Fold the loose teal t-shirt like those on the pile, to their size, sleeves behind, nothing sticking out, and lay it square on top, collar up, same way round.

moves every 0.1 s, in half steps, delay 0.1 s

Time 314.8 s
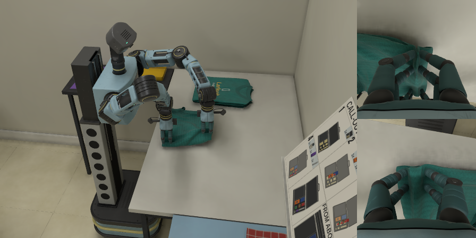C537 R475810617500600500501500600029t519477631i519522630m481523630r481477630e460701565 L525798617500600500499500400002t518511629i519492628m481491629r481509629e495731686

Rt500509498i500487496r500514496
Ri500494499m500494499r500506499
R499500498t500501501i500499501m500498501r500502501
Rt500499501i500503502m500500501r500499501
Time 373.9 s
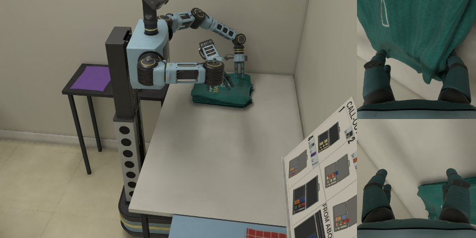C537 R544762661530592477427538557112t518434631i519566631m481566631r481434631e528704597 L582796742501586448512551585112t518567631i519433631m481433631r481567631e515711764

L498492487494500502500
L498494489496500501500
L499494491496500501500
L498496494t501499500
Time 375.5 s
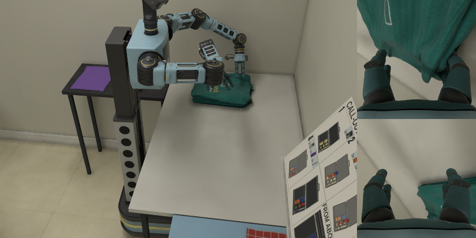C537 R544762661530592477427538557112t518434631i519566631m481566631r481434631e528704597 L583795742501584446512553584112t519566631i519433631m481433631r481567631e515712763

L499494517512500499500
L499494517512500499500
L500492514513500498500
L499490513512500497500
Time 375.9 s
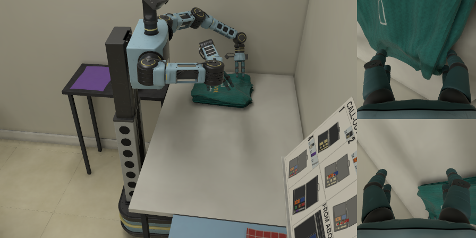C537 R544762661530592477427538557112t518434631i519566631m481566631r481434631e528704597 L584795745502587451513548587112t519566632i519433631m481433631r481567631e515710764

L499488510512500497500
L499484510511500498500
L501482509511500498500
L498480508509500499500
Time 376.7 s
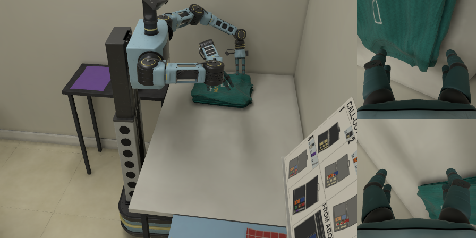C537 R544762661530592477427538557112t518434631i519566631m481566631r481434631e528704597 L584791749504592462513537592112t519566632i519433631m481433631r481567631e513706766

L498476501507500500500
L500474500
L500474500504500499500
L499476498504500499500
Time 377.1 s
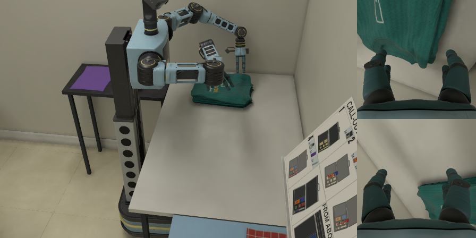C537 R544762661530592477427538557112t518434631i519566631m481566631r481434631e528704597 L585787750504594466513534593112t519566632i519433631m481433631r481567631e512704767

L499478498
L497480499
L499484498502500499500
L498486497
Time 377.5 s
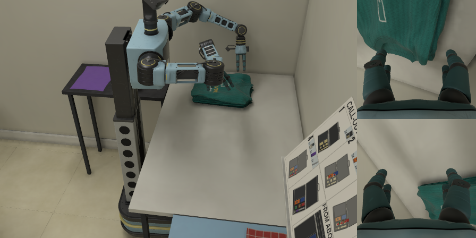C537 R544762661530592477427538557112t518434631i519566631m481566631r481434631e528704597 L585784750504594467513532594112t519566632i519433631m481433631r481567631e511703768

Le503492498
hold
hold
hold
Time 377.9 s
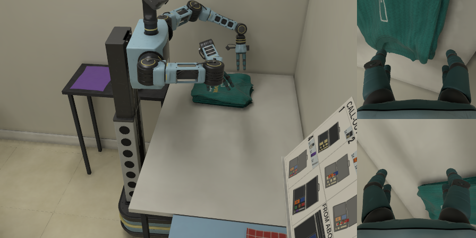C537 R544762661530592477427538557112t518434631i519566631m481566631r481434631e528703597 L585783750504595468513531594112t519566632i519433631m481433631r481567631e511702768

L497498499
hold
L494496499
L489492495502500499500
L483484492503500498500
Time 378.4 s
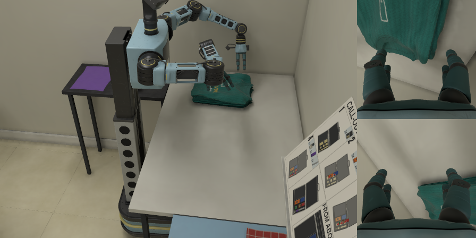C537 R544762661530592477427538557112t518434631i519566631m481566631r481434631e528703597 L585782750504595468513532594112t519566632i519433631m481433631r481567631e511701768

L476476489504500499500
L468468488506500498500
L461462485506500498500
L456456484508500497500
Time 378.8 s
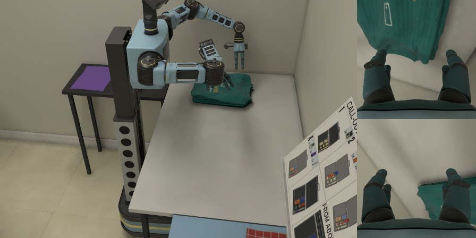C537 R544762661530592477427538557112t518434631i519566631m481566631r481434631e528703597 L581779748505595470514529595112t519566632i519433631m481433631r481567631e507700770

L452454482508500497500
L452452482508500497500
L451452480508500497500
L452452482508500497500
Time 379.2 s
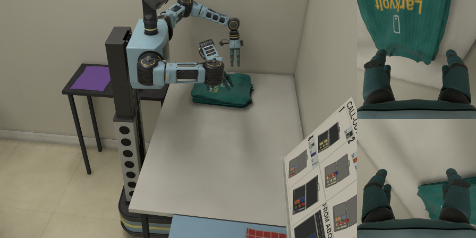C537 R544762661530592477427538557112t518434631i519566631m481566631r481434631e528703597 L574772746507596475514524596112t519566632i519433631m481433631r481567631e499698775

L452454482509500499500
L452454482509500499500
L451454480509500499500
L451452480508500497500
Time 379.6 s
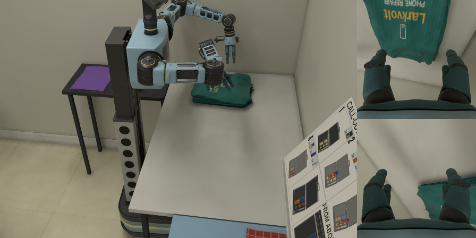C537 R544762661530592477427538557112t518434631i519566631m481566631r481434631e528703597 L567765743509597479514519597112t519566632i519433631m481433631r481567631e491699778

L451452480508500497500
L452452482508500497500
L452454482509500499500
L452454482509500499500
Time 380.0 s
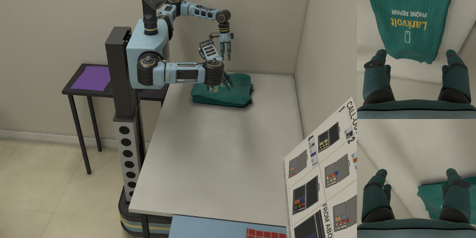C537 R544762661530592477427538557112t518434631i519566631m481566631r481434631e528703597 L559757741511598484514514598112t519566632i519433631m481433631r481567631e484700780

L452454482509500499500
L455456482508500497500
L458462484508500497500
L465468487
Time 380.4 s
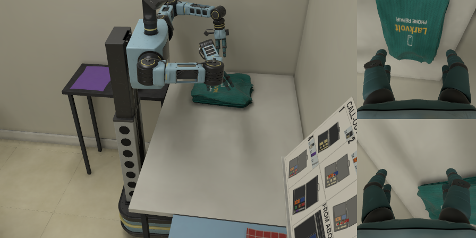C537 R544762661530592477427538557112t518434631i519566631m481566631r481434631e528703597 L552750738512599489514509599112t519566632i519433631m481433631r481567631e479701780

L473476489504500499500
L483484492
L489490495
hold
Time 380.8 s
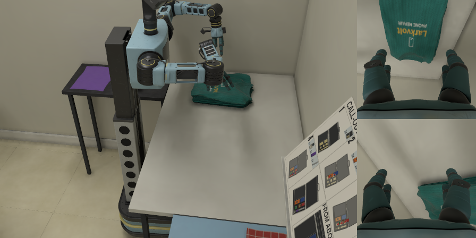C537 R544762661530592477427538557112t518434631i519566631m481566631r481434631e528703597 L548746737513599491514507599112t519566632i519433631m481433631r481567631e476702781

hold
hold
hold
hold
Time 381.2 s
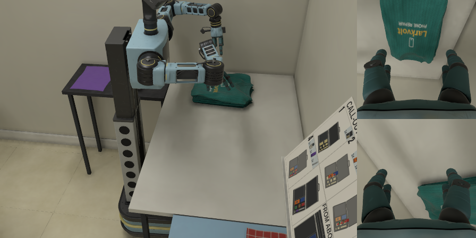C537 R544762661530592477427538557112t518434631i519566631m481566631r481434631e528703597 L548746737513599491514507599112t519566632i519433631m481433631r481567631e476702781

hold
hold
hold
hold
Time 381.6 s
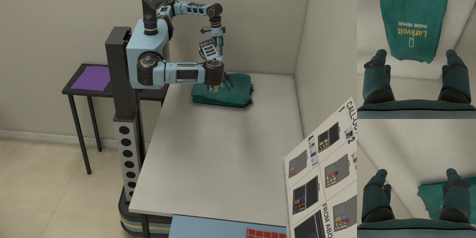C537 R544762661530592477427538557112t518434631i519566631m481566631r481434631e528703597 L548746737513599491514507599112t519566632i519433631m481433631r481567631e476702781

done
